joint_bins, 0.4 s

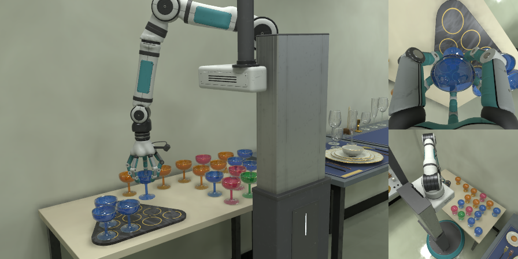R joints -51 66 102 0 12 -26, 347 359 913, -1 -1 -100, 22 97 -1, 79, tips 0 -48 146, 46 -15 146, 28 38 146, -28 39 146, -45 -15 146. Torso joints 980. Base. Camera -978 1059 1398, 80 -57 -20, -59 -81 -3

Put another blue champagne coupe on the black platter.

116 153 85 129 145 133 103 128 128 128 128 128 128 128 128 128 128 128 128 128 128 128 128 128 128 128
